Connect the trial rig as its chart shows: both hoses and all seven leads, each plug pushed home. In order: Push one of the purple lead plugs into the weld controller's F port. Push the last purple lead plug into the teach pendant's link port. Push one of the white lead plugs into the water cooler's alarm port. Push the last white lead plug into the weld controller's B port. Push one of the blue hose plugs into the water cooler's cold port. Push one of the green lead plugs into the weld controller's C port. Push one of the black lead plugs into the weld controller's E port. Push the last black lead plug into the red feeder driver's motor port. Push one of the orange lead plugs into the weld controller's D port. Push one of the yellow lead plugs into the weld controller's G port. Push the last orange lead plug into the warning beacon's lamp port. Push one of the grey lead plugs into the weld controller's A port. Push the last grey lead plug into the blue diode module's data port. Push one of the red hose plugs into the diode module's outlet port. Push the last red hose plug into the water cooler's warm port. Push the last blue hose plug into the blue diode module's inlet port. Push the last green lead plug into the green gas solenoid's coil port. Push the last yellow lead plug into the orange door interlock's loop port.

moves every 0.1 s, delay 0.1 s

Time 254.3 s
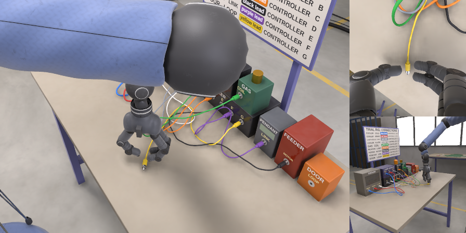C545 R472712421499600491599500486024t500476658i515522660m485523660e502562346

R499500499
R499503499500501500500
R498504500500502500500
R498504500500502500500
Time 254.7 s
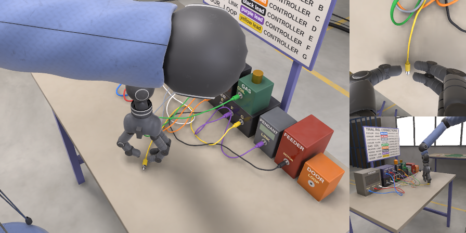C545 R472713421499600491599500484024t500476658i515522660m485523660e502563346

R499503500500502500500
R499503499500502500500
R499504499501502500500
R499504500
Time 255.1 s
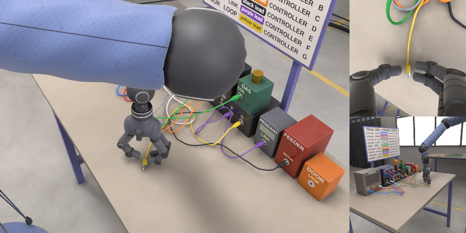C545 R472715421498600491598500482024t500476658i515522660m485523660e502564346

R499503500
R498503500
R498504499
R499504499
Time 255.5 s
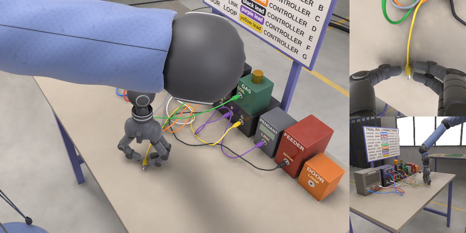C545 R472718421498600492598500481024t500476658i515522660m485523660e502566346

R499502500
R499500500
hold
hold
hold
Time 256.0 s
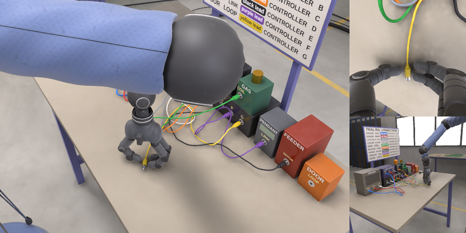C545 R472719421498600492598500481024t500476658i515522660m485523660e502566346

Rt500506500i500496500m500495500
hold
Rt500505500i500496500m500495500
Rt500503500i500496500m500495500
Ri500496500m500495500
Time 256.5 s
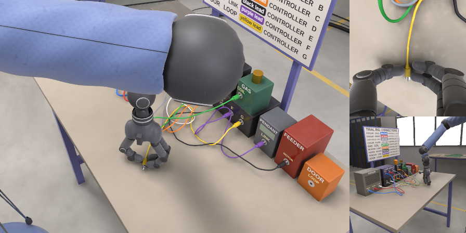C545 R472719421498600492598500481013t500482658i515518660m485517660e502566346

Rt500503500i500496500m500495500
Rt500503500i500496500m500495500
Rt500504500i500496500m500495500
Rt500498500i500496501m500501500
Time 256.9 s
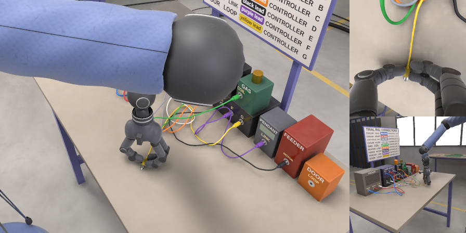C545 R472719421498600492598500481006t500484659i515513660m485513661e502566346

R498499500i500496500
Ri500495500m500501499
Rt500504499i500499499m500497499
Rt500506498i500499499m500495498
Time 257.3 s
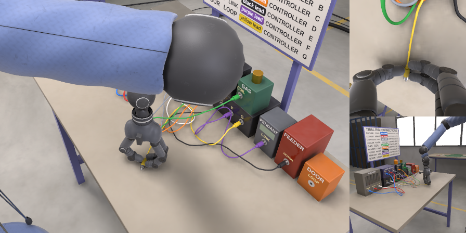C545 R472719421498600492598500481006t500483659i515509660m485513660e502566346

Rt500505499i500500499m500496499
hold
Rt500504498i500498499m500495498
Rt500505498
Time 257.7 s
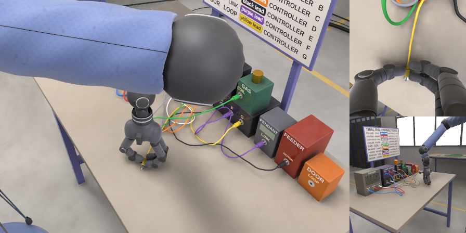C545 R472719421498600492598501481004t500484659i515510660m485513660e502566346

Rt500505497i500497498m500494497
hold
Rt500506497i500496498m500493497
hold
Rt500507496i500495497
R499497500
R499492500t500508495m500492496
R499486500500502500500
R501477499500506500500t500509495i500494497m500491496
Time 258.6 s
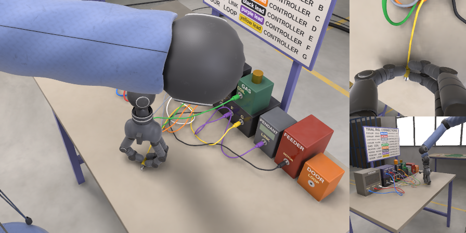C545 R472717421498600492598500481004t500485659i515510660m485513661e502565345

R505470498500511500500
R511463496499519500500t500510494i500493496m500490495e498483479
R518460493499527500500e496482475
R525459491500534500500t500511494i500492496m500489495e494482468
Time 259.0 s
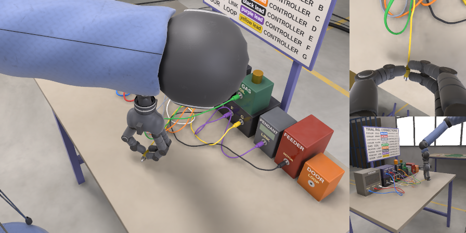C545 R476703419496600493591500458004t500485659i515509660m485513661e500558335

R530461488500538500500
R534468486499539500500t500512493i500492495m500488494
R537476485499539500500t500513492i500491494m500487493
R538485484499539500500e492497475
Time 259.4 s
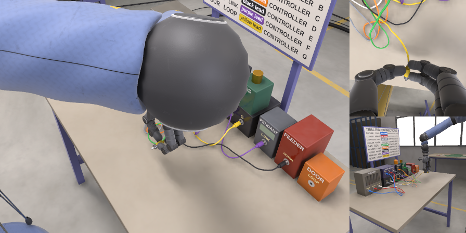C545 R490688414493600496553500415004t500485659i515509660m485513661e496554319

R537491483500539500500e493498477
R536495482500539500500
R536498482500539500500
R535499482500539500500
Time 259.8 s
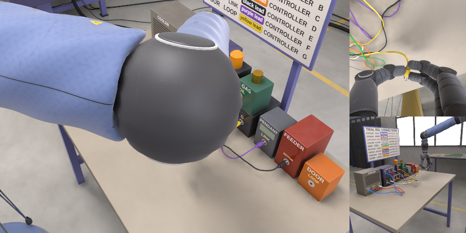C545 R505685408491600500502500400004t500485659i515509660m485513661e494553311

R535498483500539499500
R535497483500539499500
R535498483500539499500
R535498483500539499500e497500492
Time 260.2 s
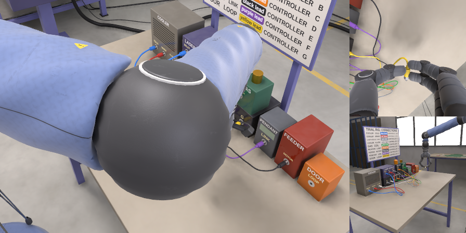C545 R524685399492600505439499421004t500485659i515509660m485513661e490555303

R535498483500539500500e497499495
R535497483500538500500e499501497
R536499482499539499500
R538501483500539499500
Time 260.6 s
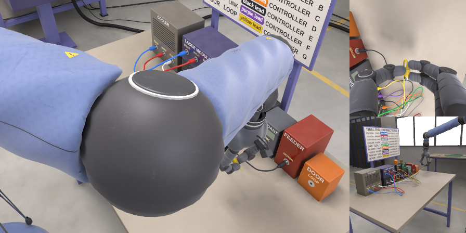C545 R540685392496600509405499470004t500485659i515509660m485513661e489555301

R539504483500539499500
R539510485500539499500
R539516488500538499500
R539524492499538499500e512511528
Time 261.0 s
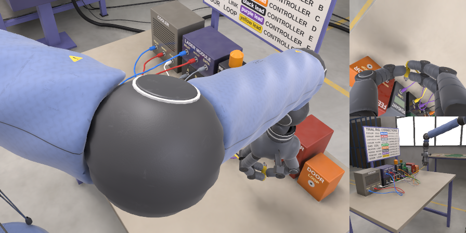C545 R559689385501600509405498530004t500485659i515509660m485513661e491558305

R536529495499535499500e513513533
R532529498500530498500
R527526500500524498500
R521520502500517499500
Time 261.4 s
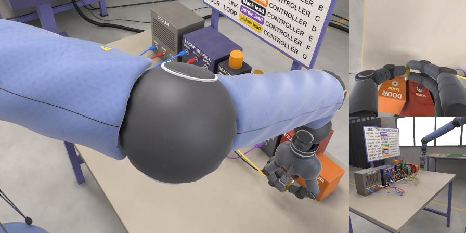C545 R575702384505600507432498573004t500485659i515509661m485513661e495564318

R515515504499510499500
R509508504499504498500
R504503503
R501500501
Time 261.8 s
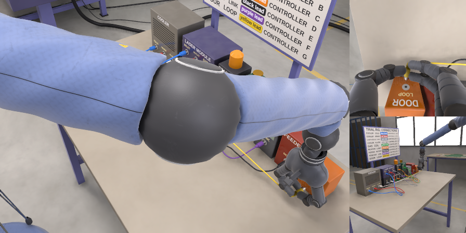C545 R581709385506600505443499582004t500485659i515509661m485513661e497567324

hold
hold
hold
hold
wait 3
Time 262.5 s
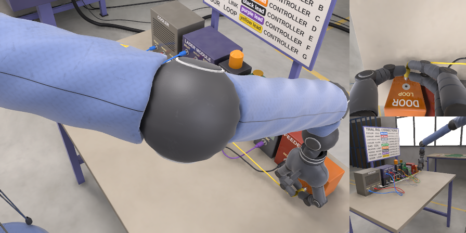C545 R582709386507600505443500582004t500485659i515509660m485513661e497568325

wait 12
R499498501
R501498502500498500500
R502498503500497500500
R503498504500497500500
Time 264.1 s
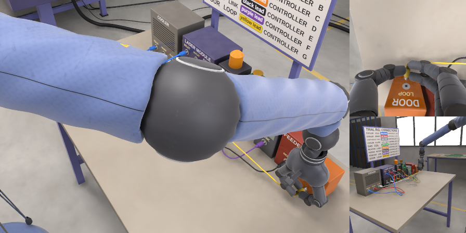C545 R582709386507600506442499581004t500485659i515509660m485513661e498568326

R503498504500497500500
R502499504500497500500
R502498503500497499500
R502498503
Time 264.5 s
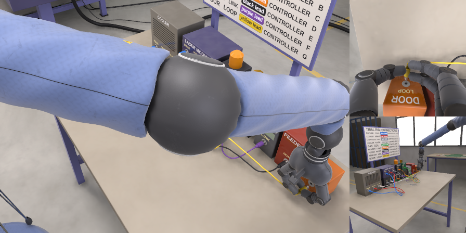C545 R584710388506600506440499580004t500485659i515509660m485513661e498569328

R502498503500499500500
R502498503
R502498503
R502498503
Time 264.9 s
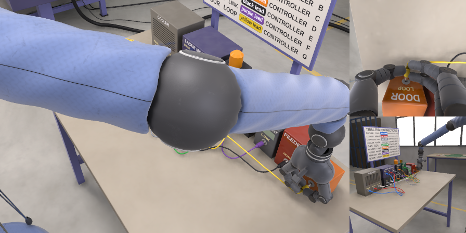C545 R586709389506600506439499579004t500485659i515509660m485513661e499569331

R502498503
R503498504
R504498504
R504498504
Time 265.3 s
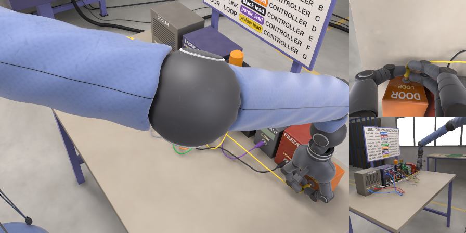C545 R587710389506600506439499579004t500485659i515509660m485513661e499570333

R505498505
R505498505
R504497505
R504498505
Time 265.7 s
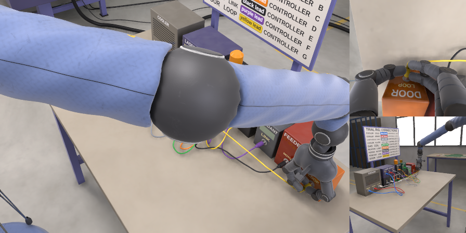C545 R588710390506600506439499579004t500485659i515510660m485513661e499570334

hold
hold
hold
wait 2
R501497502t500513492i500490494
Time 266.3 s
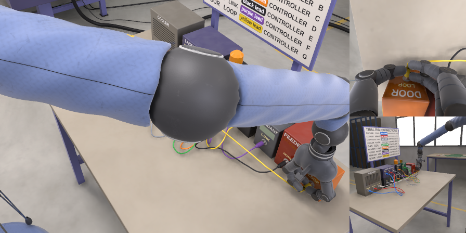C545 R588710390506600506439499579004t500485659i515510660m485513661e499570335

R499497500t500508495i500495496m500491495
R499496500t500498499i500505498m500501497
R499494500t500491499i500509499m500508499
R498491500t500490500i500511500m500509499
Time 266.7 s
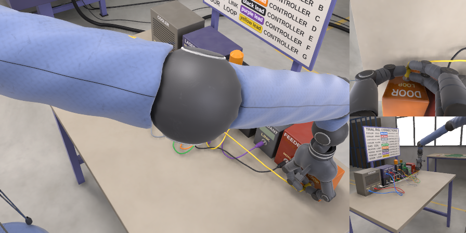C545 R588709390507600506439499579010t500483658i515514659m485516660e499570333

R495488499i500511501m500508501
R490481497i500506500m500503500e500493494
R486474493i500502500e498486486
R480468488i500499500
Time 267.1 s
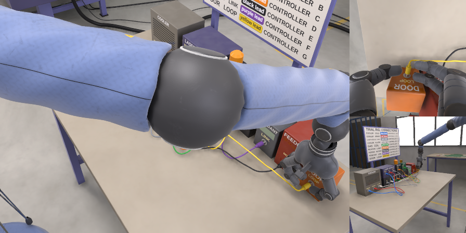C545 R585702388507600506439500579025t500476658i515523660m485523660e498564326

R474465484
R468461480
R464457478
R462455477
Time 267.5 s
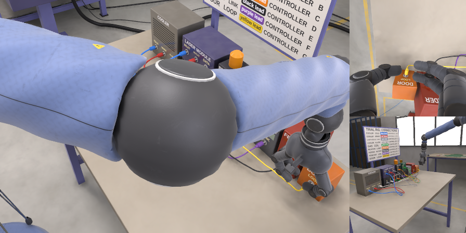C545 R572685379508599506439500579025t500475659i515523660m485523660e491557305

R461456476
R463457476
R465459478
R468463481
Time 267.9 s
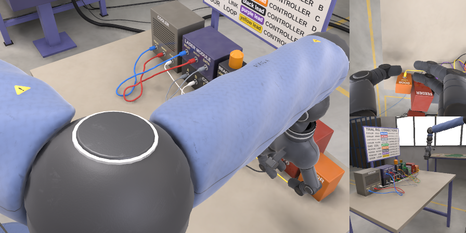C545 R558668370508599506439500579025t500475659i515522660m485523660e482554289

R473469484
R478475487
R483480490
R489487494
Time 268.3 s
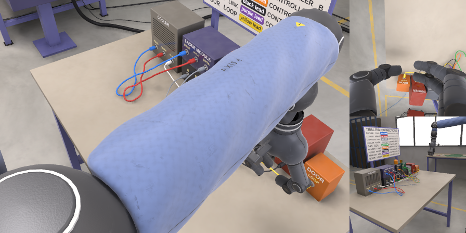C545 R547655363508599506439500579025t500475659i515522660m485523660e472553274

R493492496499500501500
hold
hold
R498498500
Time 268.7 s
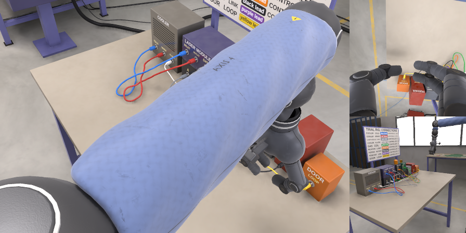C545 R546653361507600506439500579025t500475659i515522660m485523660e471553274

hold
hold
hold
hold
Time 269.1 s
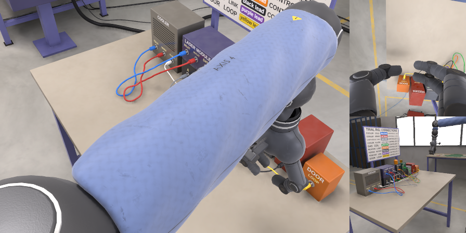C545 R546653361507600506439500579025t500475659i515522660m485523660e471553274

hold
hold
hold
hold
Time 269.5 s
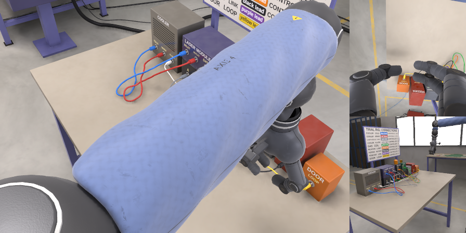C545 R546653361507600506439500579025t500475659i515522660m485523660e471553274

done
